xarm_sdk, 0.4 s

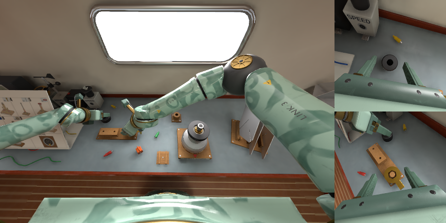R 419 186 100, 27 56 -78, 90 -44 0, 76. L 514 376 62, 60 -2 -80, -2 -100 1, 74. Base. Head 0 52. Camera 140 0 571, 62 0 -79, 0 -100 0
right.set_servo_cartesian([419.3, 185.8, 100.4, -179.7, -38.6, 63.5])
right.set_gripper_position(585)
left.set_servo_cartesian([513.8, 376.0, 62.2, 179.3, -36.8, -1.0])
left.set_gripper_position(568)
base.move(0.0, 0.0, 0.0)
head.move(-0.1, 52.0)

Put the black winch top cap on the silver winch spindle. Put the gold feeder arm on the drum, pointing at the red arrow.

right.set_servo_cartesian([422.7, 189.7, 84.4, -179.7, -38.6, 63.5])
left.set_servo_cartesian([519.0, 373.9, 48.7, 179.4, -36.8, -1.0])
head.move(0.0, 52.0)
